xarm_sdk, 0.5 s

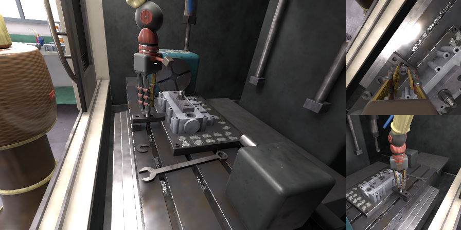R 585 -222 102, 0 0 -100, 76 65 0, 23. Camera 493 -785 359, 29 84 -47, 96 -28 8
arm.set_servo_cartesian([584.9, -221.7, 102.4, -180.0, 0.2, 130.3])
arm.set_gripper_position(151)

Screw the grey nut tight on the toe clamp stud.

arm.set_servo_cartesian([583.3, -222.2, 102.7, -180.0, 0.2, 106.0])
arm.set_gripper_position(117)
